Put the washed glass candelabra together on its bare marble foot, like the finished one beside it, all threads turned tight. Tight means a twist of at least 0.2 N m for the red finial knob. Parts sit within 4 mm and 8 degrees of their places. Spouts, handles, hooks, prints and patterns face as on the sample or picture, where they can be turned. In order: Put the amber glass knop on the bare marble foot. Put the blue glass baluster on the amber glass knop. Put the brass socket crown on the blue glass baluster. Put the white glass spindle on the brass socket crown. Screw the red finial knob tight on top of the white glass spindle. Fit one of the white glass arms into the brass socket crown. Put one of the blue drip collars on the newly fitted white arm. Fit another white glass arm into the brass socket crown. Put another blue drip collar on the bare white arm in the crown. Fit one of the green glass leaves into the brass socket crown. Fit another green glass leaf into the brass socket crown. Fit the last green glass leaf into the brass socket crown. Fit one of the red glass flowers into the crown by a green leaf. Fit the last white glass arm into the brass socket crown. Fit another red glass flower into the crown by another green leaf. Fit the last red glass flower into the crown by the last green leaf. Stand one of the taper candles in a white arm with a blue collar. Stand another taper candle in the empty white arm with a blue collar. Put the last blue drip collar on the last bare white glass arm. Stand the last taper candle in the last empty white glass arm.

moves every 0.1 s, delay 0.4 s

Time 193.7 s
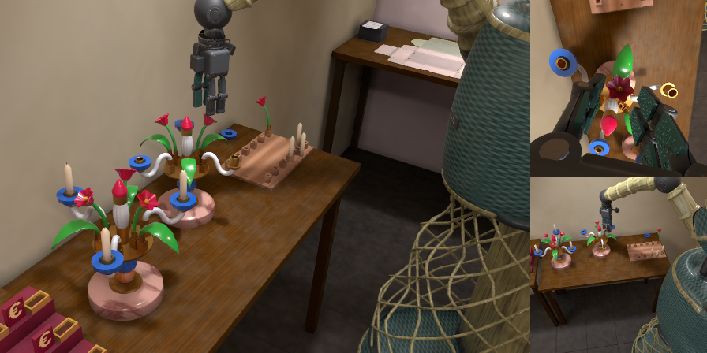C532 R476643568498600500560501420044e576523583

R531499545497514505500
R531505546498514506500e523482521
R530508546499515506500e521485520
R530511545499515506500e517489511
R528513545499514506500e513492506
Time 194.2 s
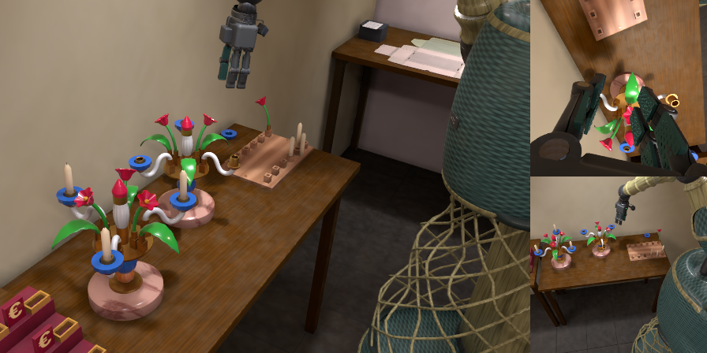C532 R490635589487599495538501408044e593507593

R526515545500514506500e509495505
R526517547501514506500e506496510
R526518547501514506500e503497518
R525519546501515507500e500498523
R524521546501515507500
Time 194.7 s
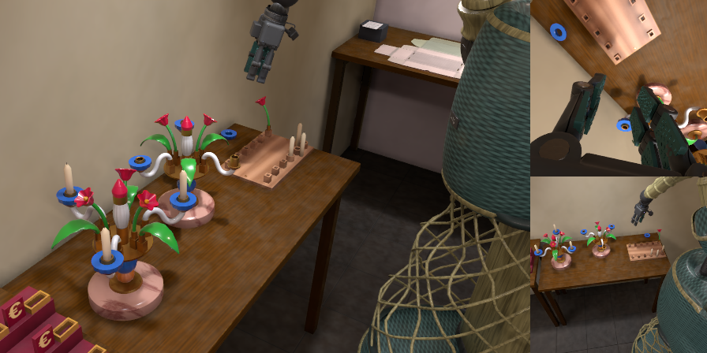C532 R505641615473596497511500401044e603500603

R522522546502514506500
R519523547502514506500
R517526546503515506500
R512530544503515506500
R506532539503514506500e484523555
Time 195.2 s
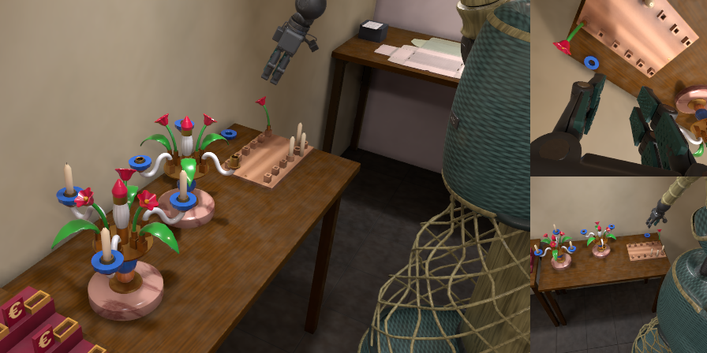C532 R518651641461592506484499401044e604498617

R499531530503511505500e480525542
R494525519502508504500e479522526
R494513507502505502500e486513512
R497503500501502501500e494504503
R500499499
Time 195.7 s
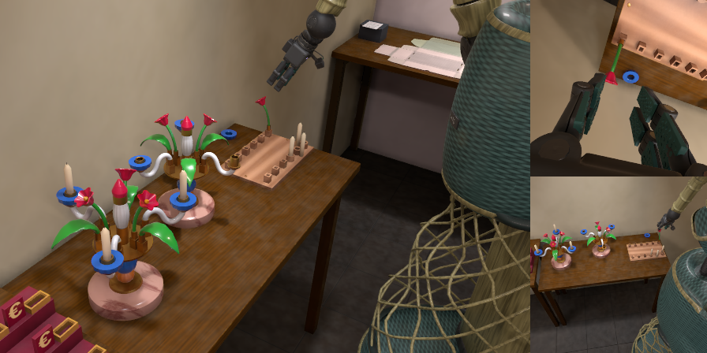C532 R524668665455587520458500409044e598505647

hold
R499502500500500500497
R494509502
R490516505e488516517
R490518506e490518524
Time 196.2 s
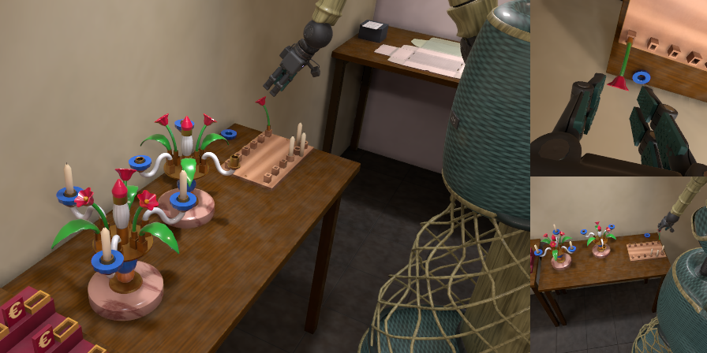C532 R523672668454585525453500412044e592511654

R492516506e491517520
R492514504e491515514
R492514503e490514511
R493513503e490513510
R493514504e490513510
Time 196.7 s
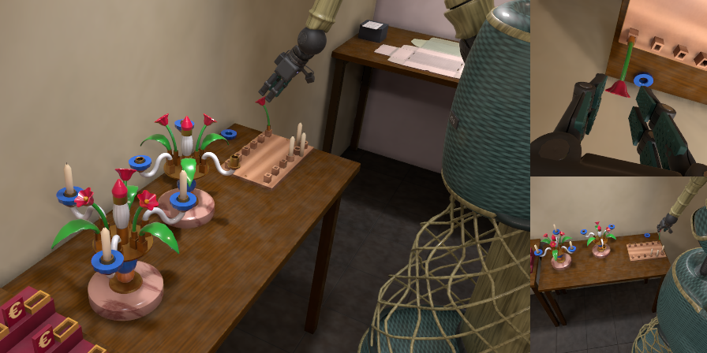C532 R519679670454585525452500412041e588517660

R493514504e490514510
R494512503e492513508
R495506502e496508505
R499502500
hold
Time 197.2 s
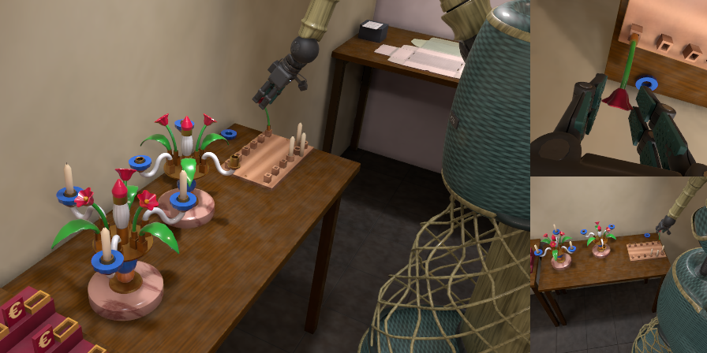C532 R514687673454585525453500412041e582524666

hold
hold
R500500500
R500500500500500500460
hold
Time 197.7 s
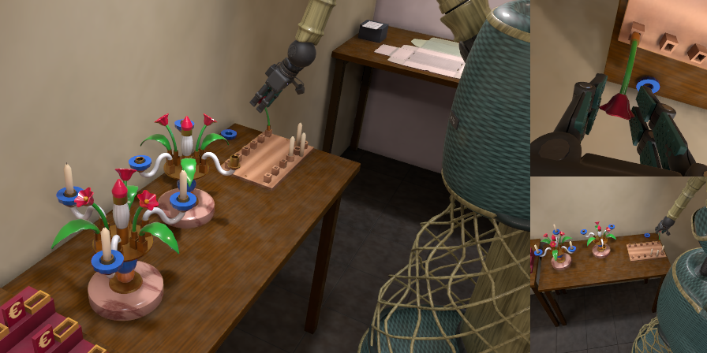C532 R513690673454585525453500412041e579528668

hold
hold
hold
hold
R500494500
R500484500
